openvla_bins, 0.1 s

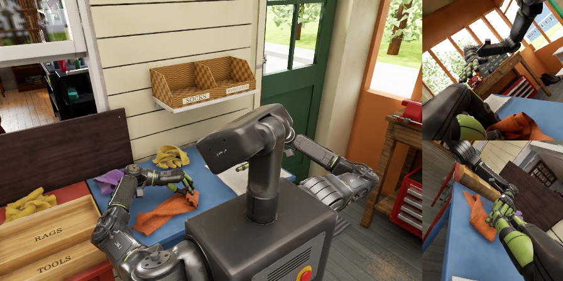R 130 138 1121, -29 87 39, -94 -19 -27, 30, tips 55 104 74, 27 143 96, 4 153 102, -18 145 98, -40 123 86. L -83 199 1107, 63 65 43, -77 60 22, 0, tips 17 -37 125, 22 -53 126, 4 -51 127, -12 -47 122, -28 -49 109. Base. Camera 1536, -2 -89 -46

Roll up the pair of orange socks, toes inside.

128 128 128 128 128 128 80 128 128 128 128 128 128 128 128 128 128 128 128 128 128 128 127 129 129 128 128 128 0 127 141 133 129 118 131 128 120 130 128 124 128 128 123 128 128 128 128
